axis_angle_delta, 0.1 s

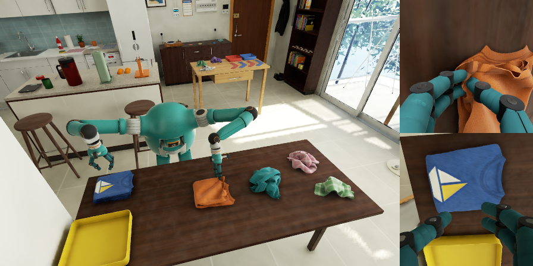R 407 -373 201, -1 0 -100, 0 100 0, 39, tips 0 -29 145, 12 28 147, -12 28 147. L 473 249 33, 44 1 -90, 90 -3 44, 0, tips 0 8 147, 12 -7 148, -12 -7 148. Base. Camera 1292 6 959, -81 14 -58, 20 98 -5

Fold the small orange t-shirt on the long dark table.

right position: 0.0 0.0 0.0; gripper: 4.0; thumb: 0.0 0.0 0.0; index: 0.0 0.0 0.0; middle: 0.0 0.0 0.0
left position: -0.2 0.0 0.1; rotation: 0.40 0.92 0.02 0.6; thumb: 0.0 -1.5 -0.7; index: 0.0 1.2 -0.5; middle: 0.0 1.2 -0.5
base: 0.0 0.0 0.0
